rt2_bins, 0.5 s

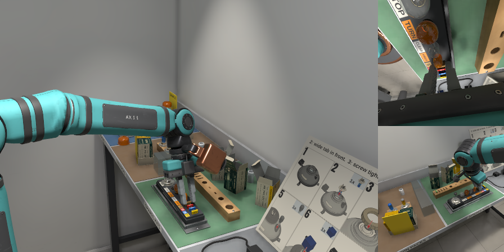R 522 185 54, 7 -38 -92, 98 20 0, 18. Camera 287 -698 636, 24 90 -36, 97 -25 2

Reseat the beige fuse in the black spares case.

0 128 130 132 112 125 128 222
